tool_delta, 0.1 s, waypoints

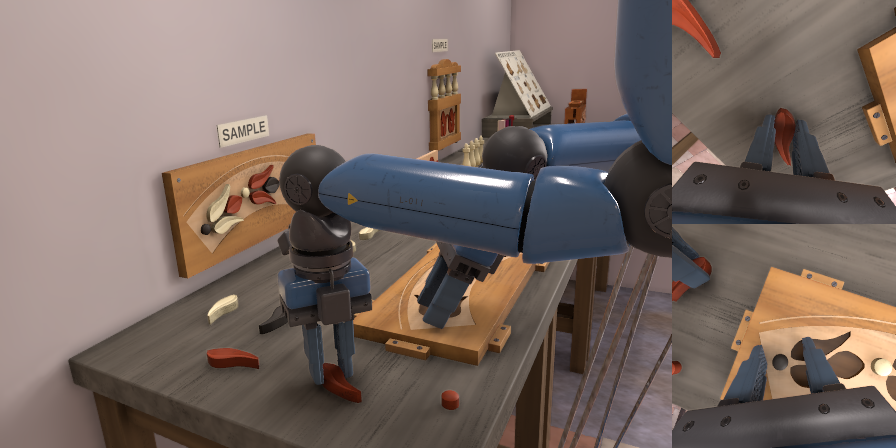R 108 328 652, -46 89 2, 2 -1 100, 44. L -30 344 548, 0 100 0, 95 0 30, 24. Base. Camera 366, -2 30 96, 100 7 0

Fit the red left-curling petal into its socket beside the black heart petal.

R500494502501499501502 L498499500500500500476 B501501500
